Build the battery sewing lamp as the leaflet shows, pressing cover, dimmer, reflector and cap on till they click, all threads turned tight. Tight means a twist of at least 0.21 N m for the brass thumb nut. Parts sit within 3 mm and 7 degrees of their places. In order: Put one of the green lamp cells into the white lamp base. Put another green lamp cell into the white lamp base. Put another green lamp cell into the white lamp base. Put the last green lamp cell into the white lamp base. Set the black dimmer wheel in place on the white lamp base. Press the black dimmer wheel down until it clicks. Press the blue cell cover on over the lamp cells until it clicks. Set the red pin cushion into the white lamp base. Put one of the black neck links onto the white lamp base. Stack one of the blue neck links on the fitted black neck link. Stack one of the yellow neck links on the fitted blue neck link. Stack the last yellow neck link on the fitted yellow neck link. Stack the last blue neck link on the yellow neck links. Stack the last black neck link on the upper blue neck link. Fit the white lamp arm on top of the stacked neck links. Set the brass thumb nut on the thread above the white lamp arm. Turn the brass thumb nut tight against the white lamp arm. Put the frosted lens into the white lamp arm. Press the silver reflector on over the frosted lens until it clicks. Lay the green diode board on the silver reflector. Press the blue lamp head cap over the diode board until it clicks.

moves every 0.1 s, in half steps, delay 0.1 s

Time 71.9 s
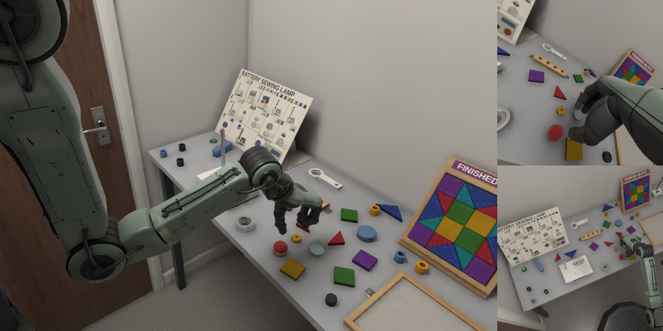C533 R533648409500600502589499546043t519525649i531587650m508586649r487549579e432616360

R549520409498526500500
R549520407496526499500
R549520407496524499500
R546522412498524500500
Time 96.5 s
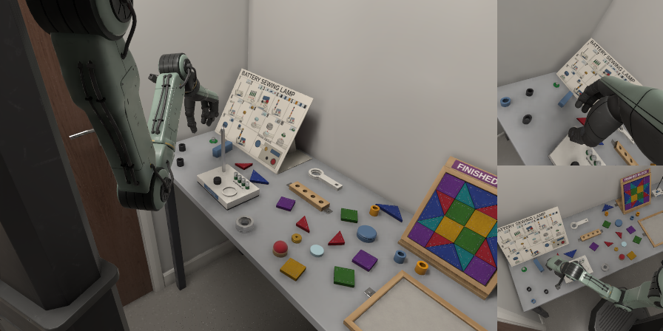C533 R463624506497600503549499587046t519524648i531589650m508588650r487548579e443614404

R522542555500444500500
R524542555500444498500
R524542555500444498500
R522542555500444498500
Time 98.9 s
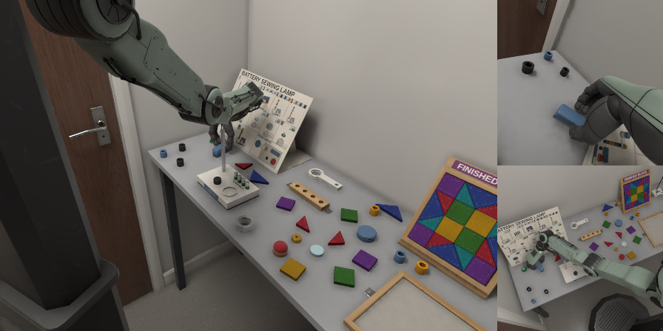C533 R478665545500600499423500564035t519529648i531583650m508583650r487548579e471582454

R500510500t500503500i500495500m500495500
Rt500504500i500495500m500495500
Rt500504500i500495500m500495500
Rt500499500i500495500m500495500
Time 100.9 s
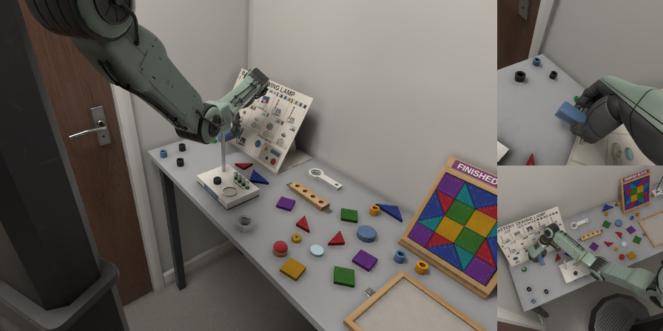C533 R485647540500600501437500577021t520535648i531575650m509575649r486550568e470593443

R520496441498548500500
R520500435500554500500
R521502429500556500500
R524502427498558500500
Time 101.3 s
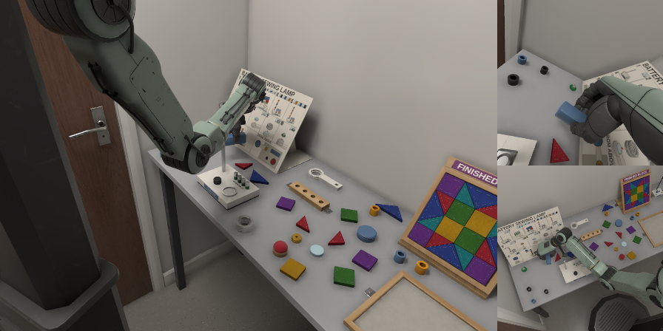C533 R491646525500600501474499597021t520535648i531575650m509575649r486552567e461607421

R522502427498560500500
R522502427500558500500
R522502427498558500500
R523502429498558500500
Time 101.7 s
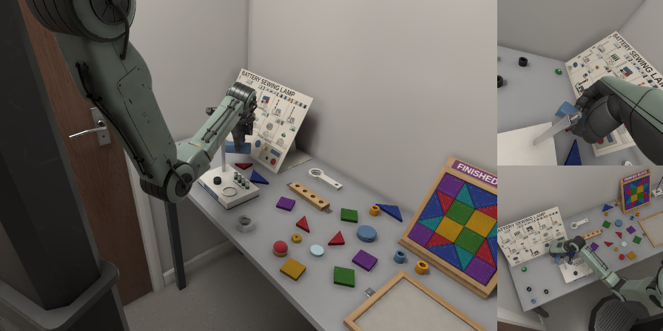C533 R495646510499600501514499599021t520535648i531575650m509575649r486552567e454613408

R523502429498558500500
R522502427498558500500
R512502425498558500500
R503506427499556498500
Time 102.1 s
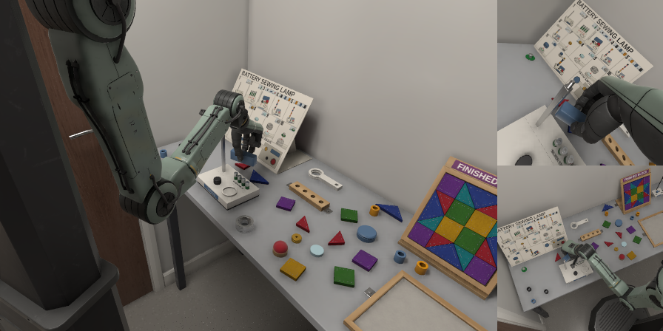C533 R500646494499600501556500583021t520535648i531575650m509575649r486552567e446615395

R491516442497542497500
R481528460496524499500
R484524480498512500500
hold
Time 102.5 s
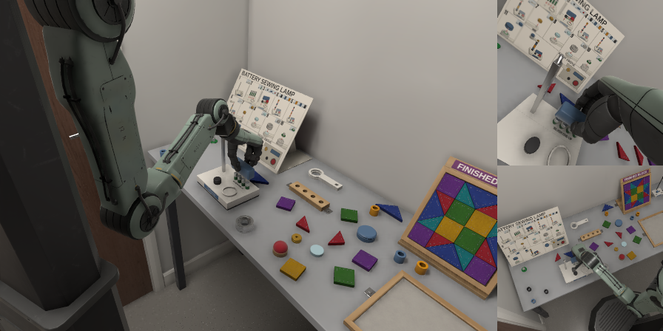C533 R498650481500600501580499560021t520535648i531575650m509575649r486552567e440616384

hold
hold
R502506500500498500500
R502510500500496498500
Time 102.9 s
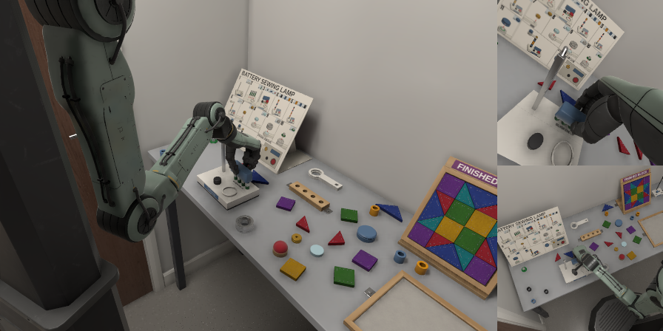C533 R498650480500600501580499560021t520535648i531575650m509575649r486552567e440616384

R500516500
R500522500
R500528500
R500532500
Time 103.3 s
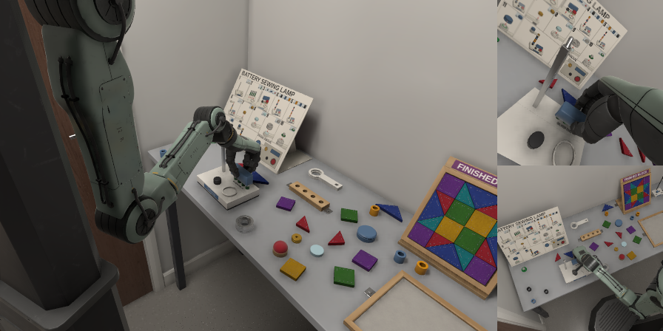C533 R498654481501600501579499561021t520535648i531575650m509575649r486552567e439616383

R500526500
R500520500
R500518498
R499526498
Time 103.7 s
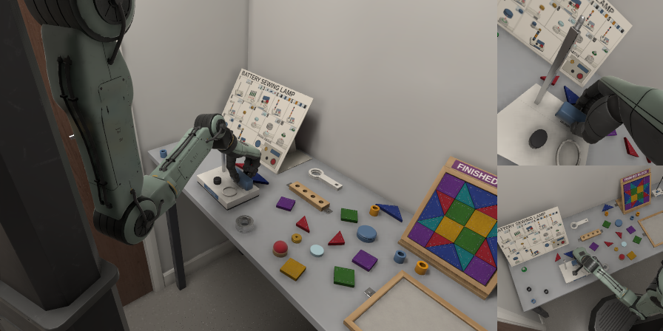C533 R498658481501600501579498561021t519535648i531575650m509575649r486552567e439616382

R498532500
R500536500
R500538500
hold
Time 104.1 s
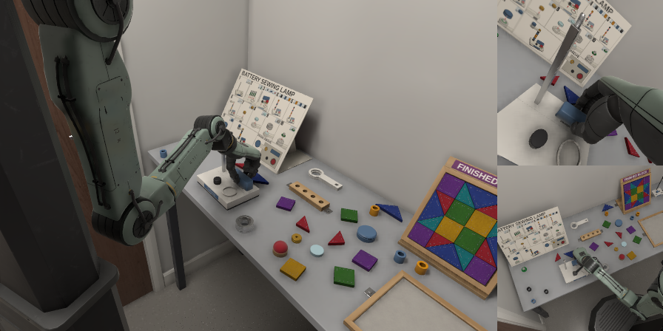C533 R498659481502600502579497561021t519534648i531575649m509574649r486552567e439616382

hold
R498526500
R498516500
R498506500
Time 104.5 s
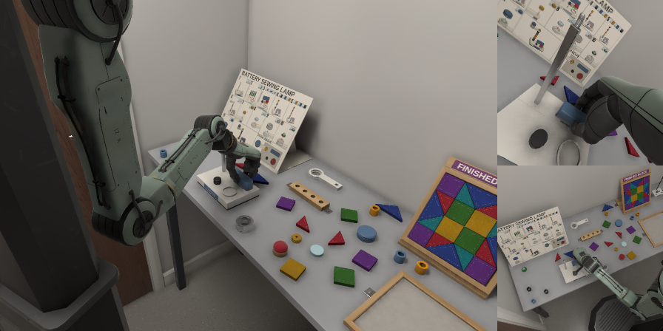C533 R498659481502600502579498561021t519534648i531575649m509575649r486552567e439616382

R498498500
R498496500
hold
hold
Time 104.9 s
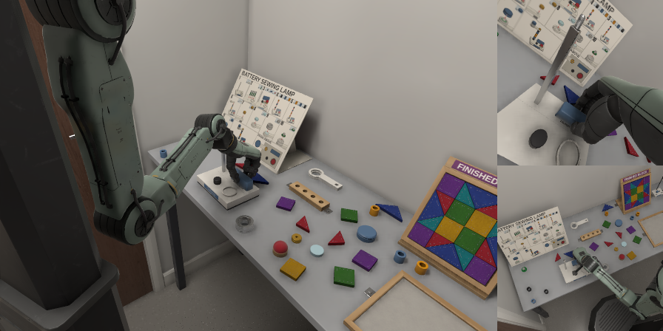C533 R498658481501600501579498561021t519535648i531575650m509575649r486552567e439616382

R500498500t502523493i498489496m499489495
R500500500t500499500i500499500m500499500
Ri500501500m500501500
R498502500
R498502500t500500499i500501500m500501500
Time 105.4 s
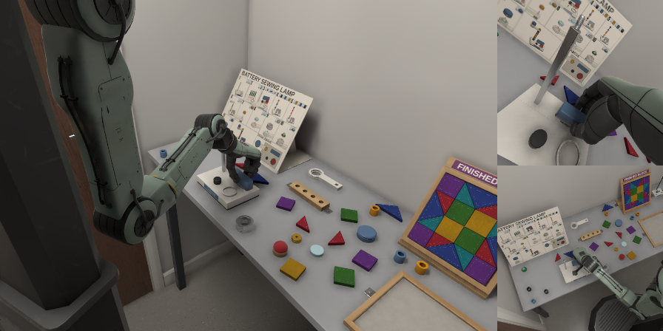C533 R498658481501600501579498561025t519532648i531577650m509576650r486552567e439616382

R500498500i500501500
R500496500t500496500i500505500m500505500r500500501
R500490500t500492501i500509500m500510500r500498505
R500470500t500490501i500511500m500512500r500497508
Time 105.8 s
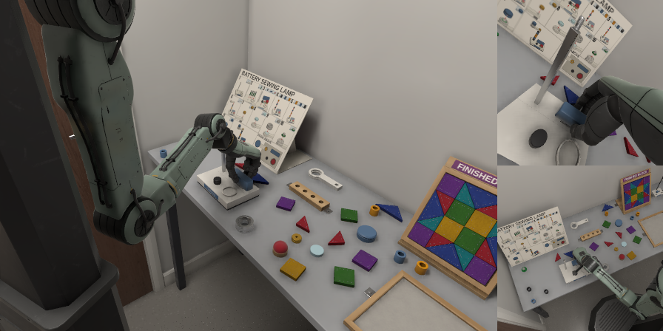C533 R498658481501600501579499561031t519530648i531580650m509580650r486552568e439616382

R503454495500498500500t500490501i500511500m500511500r500497508
R520462468500488500500t500492501i500509500m500509500r500499506
R537478439500480500500t500495500r500500504
R544490426500478500500r500500503
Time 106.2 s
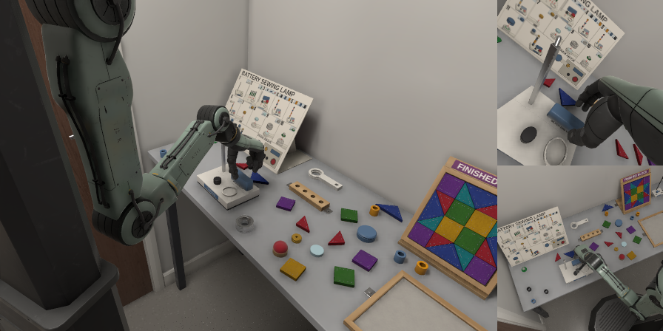C533 R501650476501600501575498566056t519519649i531593650m509594650r486548577e438616382

R542498426500478500500
R541504430498478500500
R539506431498478500500
R536506428498478500500
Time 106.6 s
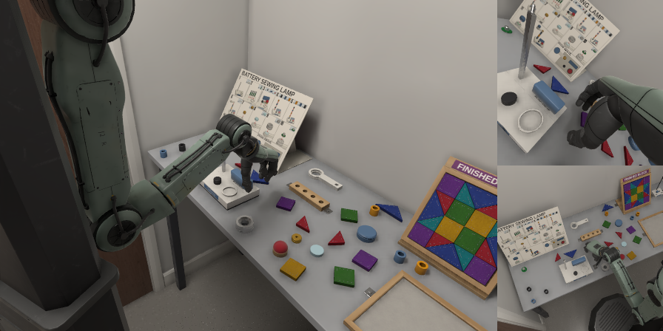C533 R511650460501600501563498578058t519517648i531595650m509595650r486548580e433616378

R535506424498478500500
R531508421498478500500
R529510421498476501500
R526512418498476501500
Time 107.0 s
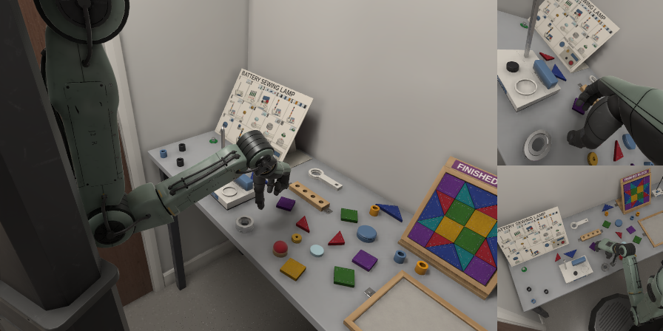C533 R518651442500600502548498588059t519517648i531595650m509595650r486548580e430615380

R525516413498476500500
R521516411496474499500
R520516406496474501500
R518522416496476501500
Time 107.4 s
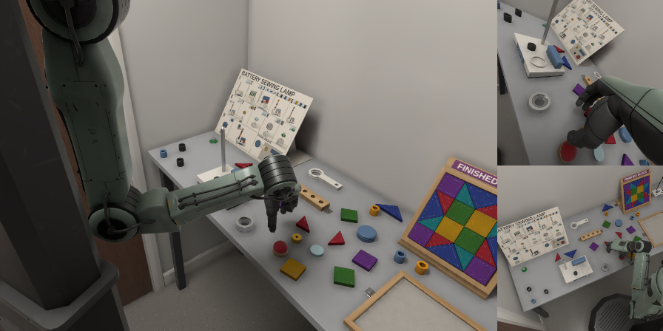C533 R524655420500600501528498596059t519517648i531595650m509595650r486548580e436616385

R514532442498484501500
R506530468498492501500
R500516490496496501500
R500504500
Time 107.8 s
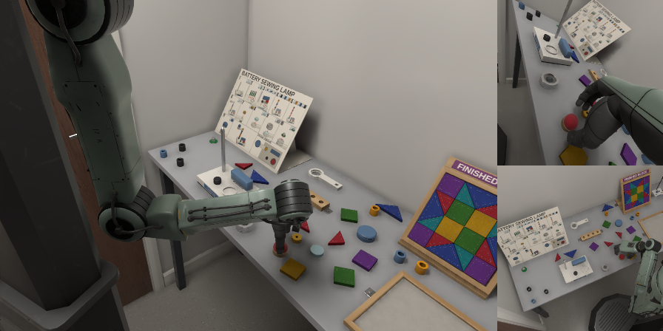C533 R525660411500600501520499598059t519517648i531595650m509595650r486548580e439616385

hold
R500500500
R500506500t500504500i500497500m500497500
R500518500t500506500i500495500m500495500
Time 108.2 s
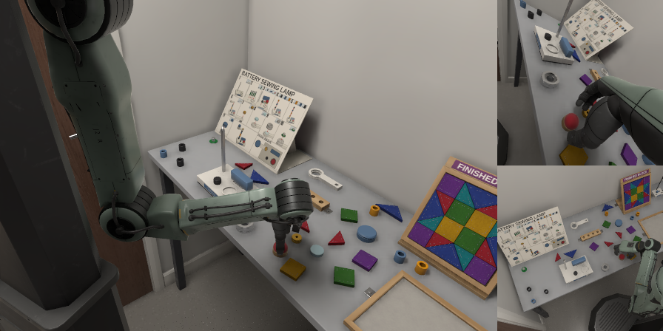C533 R525660412500600500520500598059t519517648i531595650m509595650r486548580e440616385

R500528500i500495500m500495500
R498528500t500504500i500495500m500495500
R498526500t500504500i500495500m500495500
R500522500i500495500m500495500
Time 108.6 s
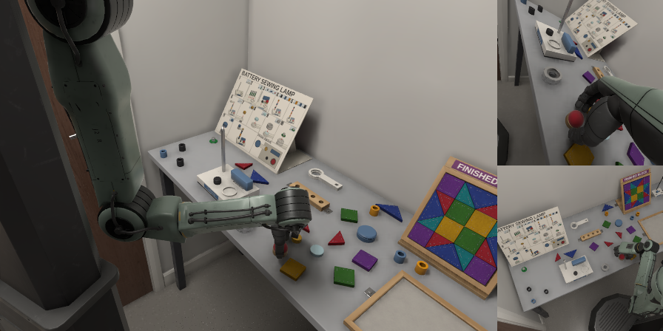C533 R525666412500600500520500598046t519523648i531588650m509589650r486548580e439616385

R500514500t500503500i500495500m500495500
Rt500504500i500495500m500495500
Ri500494500m500495500
R500500500t500499500i500494500m500495500
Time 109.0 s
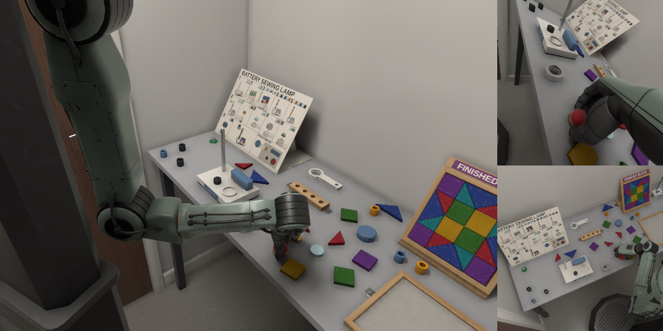C533 R525668411500600500520500598037t519527649i531582650m509583650r486548580e439616385

Rt500503499i500498499m499498499
Rt501510498i499497498m499497498r500501497
Rt502517497i499496499m499496498r500500496
Rt501517497i499494499m500494498
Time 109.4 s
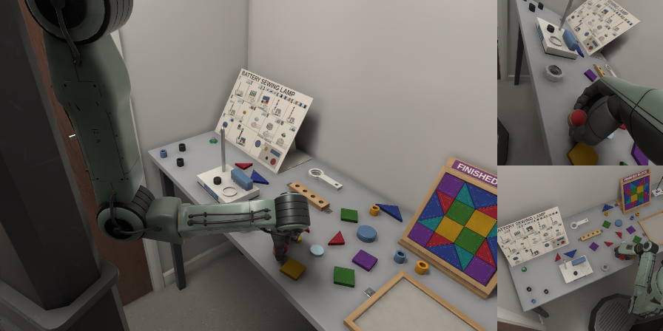C533 R525669411500600500520500598035t519527648i531581649m508581649r486549578e439616385

Rt501515497i499493498m500493498r500500497
Ri499491498m500492498r500500497
Rr500500497
Rr500501497
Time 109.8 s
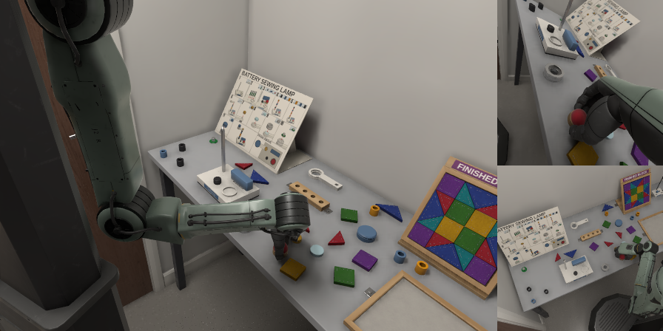C533 R525669411500600500520500598033t520529648i531581650m508581650r486549574e439616385

R499488504i499492498r500501497
R496464507
R483450527500494500500r500501497
R458458562500486500500
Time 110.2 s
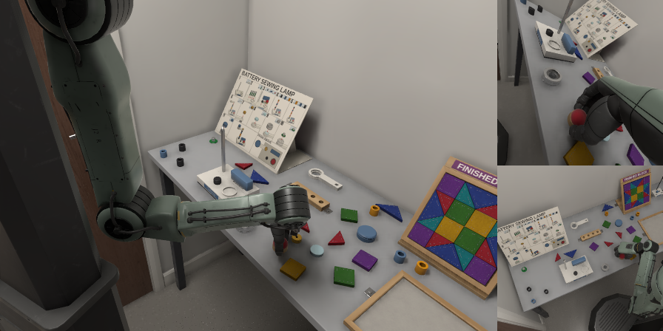C533 R525663413500600500519500598033t520528648i531581650m508581650r486549571e439616385

R442472589500482500500
R434478597502480500500t500515497r500502498
R434480597502480500500
R436484594501482502500
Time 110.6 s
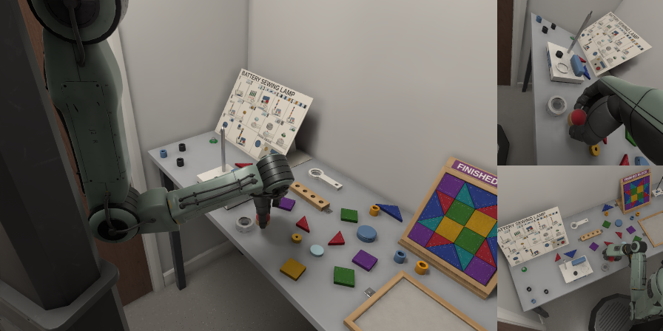C533 R512657432500600499505501600033t519528648i531581650m508581650r486551568e434616384

R441488591503482503500
R442492589504482501500
R442494589502482500500
R442496587502482500500
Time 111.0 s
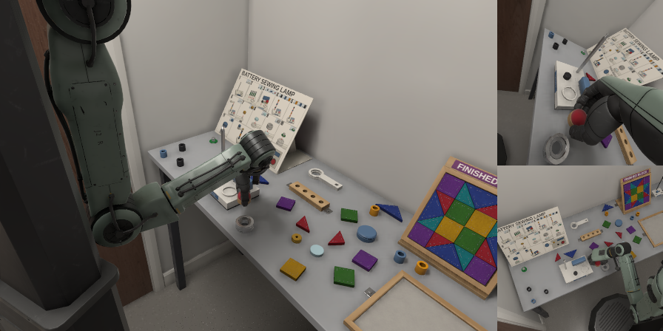C533 R498654452500600499491501600033t519528648i531581650m508581650r486552567e433616381

R451504577504486501500
R465520553504490501500
R480524530504494501500
R493512513
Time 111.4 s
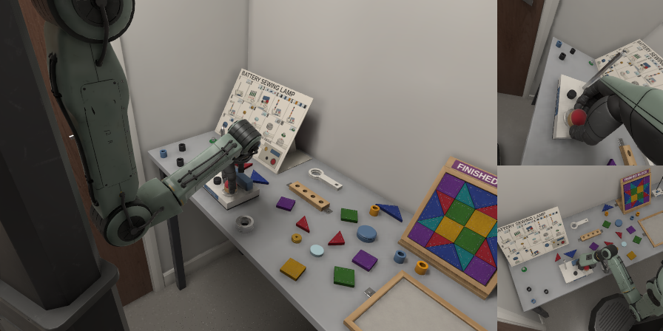C533 R489657467500600499481501598033t519528648i531581650m508581650r486552567e437616382

hold
hold
R501506502
R501510504
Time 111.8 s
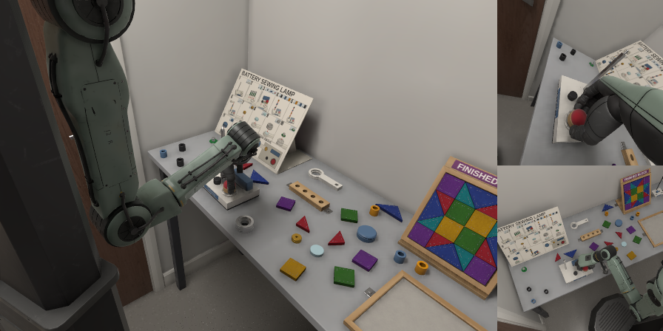C533 R488657468500600500481500598033t519528648i531581650m508581650r486552567e437616382

R499510504
R500512502
hold
hold
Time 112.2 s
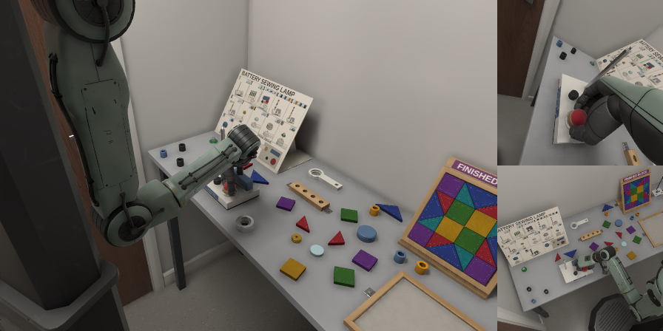C533 R488660468500600500481500598033t519528648i531580650m508581650r486552567e437616382

R500504500t500511498i499494499m500495499
Rt500504499i500498499m500498499
Rt500499500i500501500m500501500
R500502498
Ri500501500m500501500
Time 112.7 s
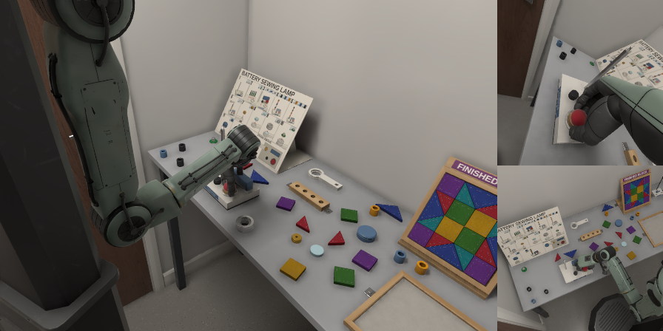C533 R488660468500600501481499598035t519526649i531581650m508581649r486552567e436616381

R500502500t500500499i500501500m500502500
R500500500t500498500i500504500m500504501
R500492500t500496500i500504500m500506501
R500470500
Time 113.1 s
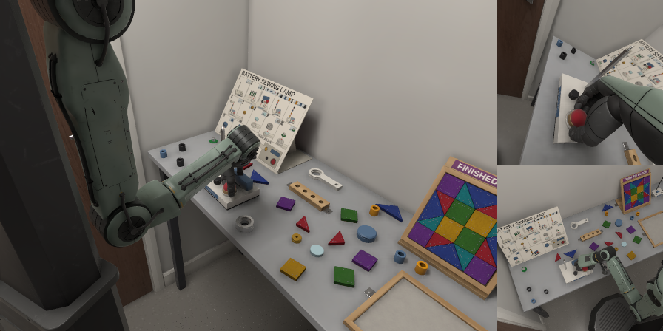C533 R488660468500600501481500598038t519525648i531583650m508583649r486552567e436616381

R495452503t500499500i500503500m500503500r500498504
R463454508499504506500t500501500r500499506
R428468516498510510500t501502500r500499506
R407488527497514514500r500499507
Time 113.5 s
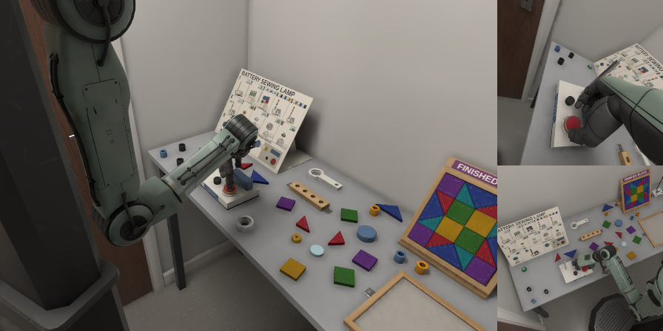C533 R485652469499600500482500598046t519523648i531587650m508588650r486551570e437616381

R398504539498516516500
R404510557500516516500r500498505
R412512574502518519500
R420512584502520519500r500499502
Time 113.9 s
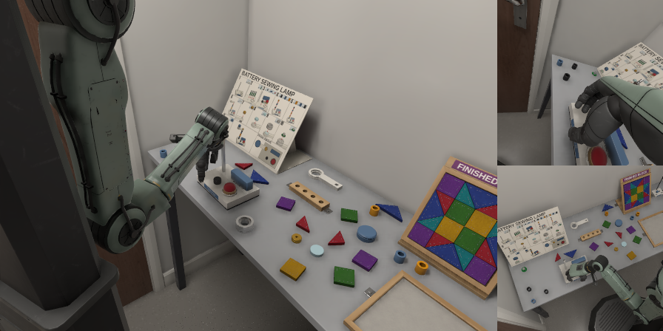C533 R463651478488599499494501600045t520524648i531588650m508588650r486549578e435616376

R424512587502520519500
R437510592504518519500
R450510597504516517500
R468510599505516515500
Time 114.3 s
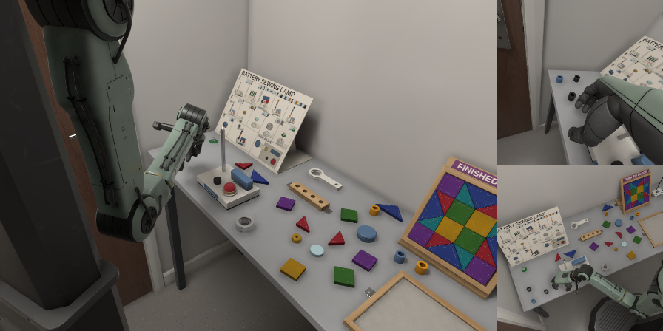C533 R446653497474597502508501600045t520524648i531588650m508588650r486548579e440616384

R483510597505514514500
R493520572504510509500
R496528544502506507500
R497520520
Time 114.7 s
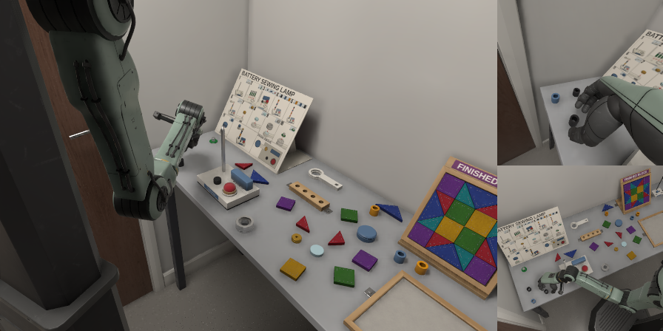C533 R440656517466594506518500598045t520524648i531588650m508588650r486548580e443615399

R501506506502502500500
hold
hold
R502502500
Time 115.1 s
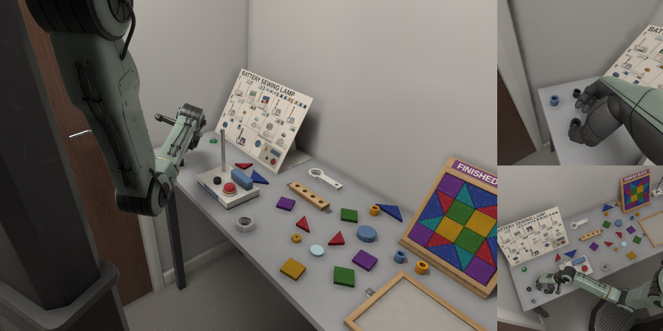C533 R440659519464593507519500598045t520524648i531588650m508588650r486548580e443615401

R502504500t500501500i500498500m500498500
R500514500t500505500i500495500m500495500
R500524500m500495500
R500530500i500495500m500495500
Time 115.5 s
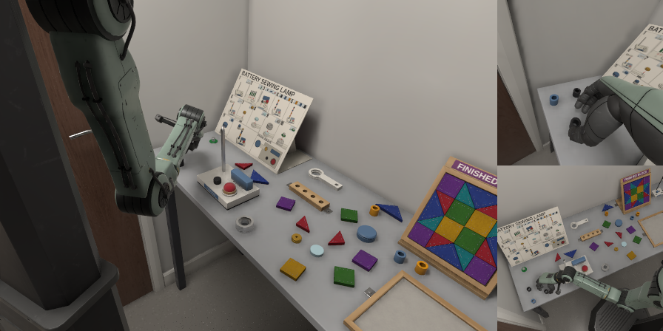C533 R440660519464593507519500598041t520526648i531586650m508586650r486548580e443615400

R500530502t500503500i500495500m500495500
R500524502t500503500i500495500m500495500
R500518500t500504500i500495500m500495500
R500510498t500504500i500495500m500495500
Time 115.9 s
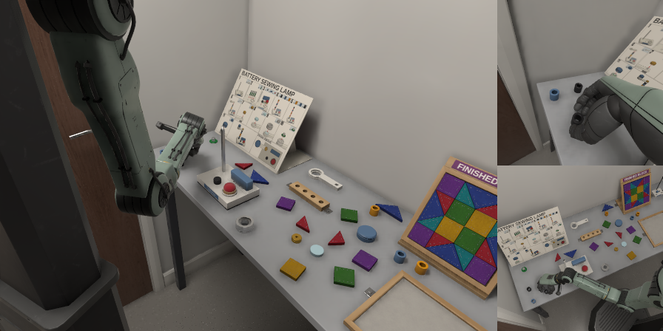C533 R440667520464593507519500598030t520530649i531579650m508580650r486548580e443615400

Rt500504500i500495500m500495500
Rt500504500i500495500m500495500
Rt499501500i500495500m500495500
Ri500499500m500499500
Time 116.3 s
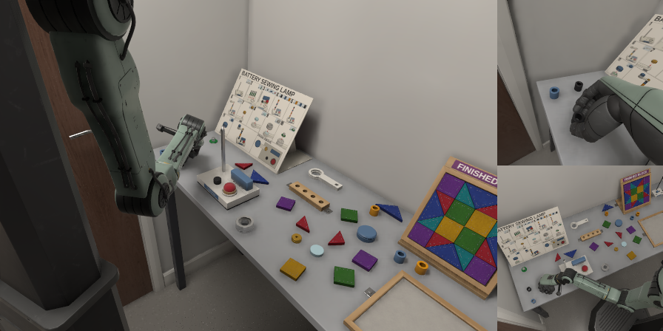C533 R440668519464593507519500598021t520534649i531574650m508574650r486548580e443615400

Rt500507499i499497499m500498499r500500499
Rt501514497i499495498m500496498r500500497
Rt502517495i498493497m500493496r500500496
hold
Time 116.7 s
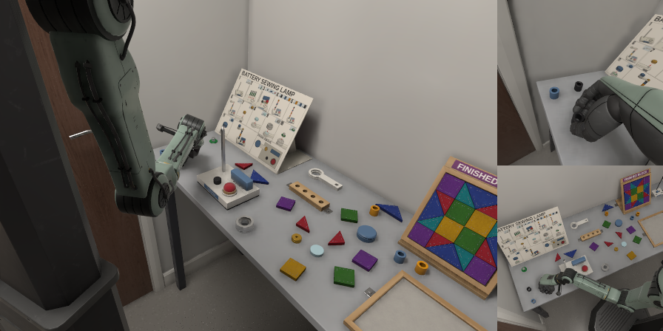C533 R440668519464593507519500598019t520535649i531573650m508573650r486548578e443615400

Rt501516496i498491498m500491497r500500497
Ri499490498r500500497
R502496500r500500497
R502472499r500501497
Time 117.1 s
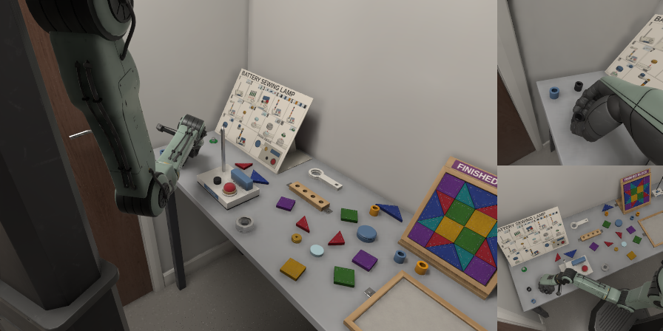C533 R440668519464593507519500598018t520536649i531573650m508572650r486548574e443615400

R509442496500502500500r500501497
R528416486500504500500
R547400476500506500500i498492497r500501497
R556396470500506500500
